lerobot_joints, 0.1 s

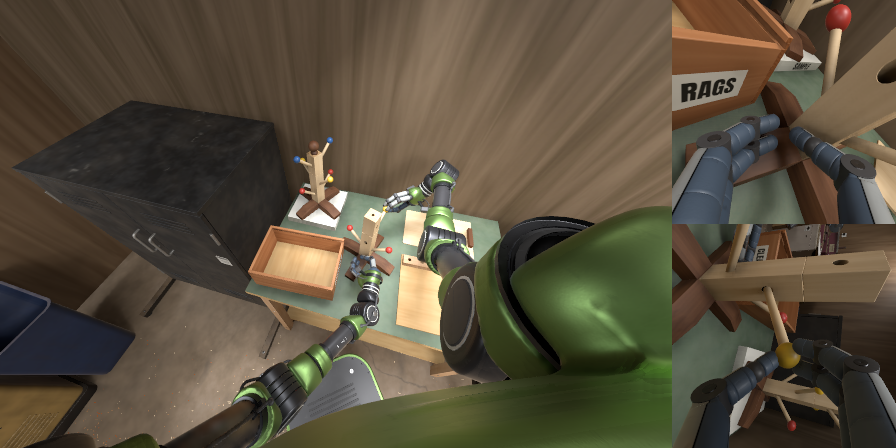R joints 40 40 52 29 -108 -125, 568 -430 208, 6 95 -31, -8 31 95, 11, tips 0 -13 144, 12 17 146, -12 15 145. L joints -67 15 54 -124 -32 -104, 467 -273 62, 91 -10 -40, 10 -89 45, 10, tips 0 14 145, 12 -13 147, -12 -13 147. Torso joints 665. Camera 100 -28 882, 56 -21 -80, -36 -93 0
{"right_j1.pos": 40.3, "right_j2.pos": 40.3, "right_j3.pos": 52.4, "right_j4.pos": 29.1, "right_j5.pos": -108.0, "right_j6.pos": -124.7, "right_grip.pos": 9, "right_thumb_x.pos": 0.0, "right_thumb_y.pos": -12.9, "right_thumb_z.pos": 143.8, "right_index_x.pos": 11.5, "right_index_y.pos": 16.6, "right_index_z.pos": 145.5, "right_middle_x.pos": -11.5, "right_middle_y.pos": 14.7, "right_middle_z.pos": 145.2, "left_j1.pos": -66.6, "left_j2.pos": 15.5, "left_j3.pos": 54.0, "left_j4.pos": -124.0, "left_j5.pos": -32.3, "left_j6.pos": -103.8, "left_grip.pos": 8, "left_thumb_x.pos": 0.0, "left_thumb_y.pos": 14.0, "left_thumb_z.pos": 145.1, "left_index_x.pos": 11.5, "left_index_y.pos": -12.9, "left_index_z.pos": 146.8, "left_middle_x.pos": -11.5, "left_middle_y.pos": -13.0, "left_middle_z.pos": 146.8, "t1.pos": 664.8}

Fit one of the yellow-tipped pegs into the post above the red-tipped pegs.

{"right_j1.pos": 40.2, "right_j2.pos": 39.0, "right_j3.pos": 54.9, "right_j4.pos": 29.1, "right_j5.pos": -108.6, "right_j6.pos": -124.3, "right_grip.pos": 0, "right_thumb_x.pos": 0.0, "right_thumb_y.pos": 5.6, "right_thumb_z.pos": 135.5, "right_index_x.pos": 11.5, "right_index_y.pos": -2.9, "right_index_z.pos": 136.9, "right_middle_x.pos": -11.5, "right_middle_y.pos": -1.9, "right_middle_z.pos": 138.3, "left_j1.pos": -66.5, "left_j2.pos": 15.9, "left_j3.pos": 51.8, "left_j4.pos": -126.4, "left_j5.pos": -33.2, "left_j6.pos": -100.3, "left_grip.pos": 13, "left_thumb_x.pos": 0.0, "left_thumb_y.pos": 14.2, "left_thumb_z.pos": 145.2, "left_index_x.pos": 11.5, "left_index_y.pos": -12.8, "left_index_z.pos": 146.2, "left_middle_x.pos": -11.5, "left_middle_y.pos": -27.6, "left_middle_z.pos": 149.7, "t1.pos": 663.7}
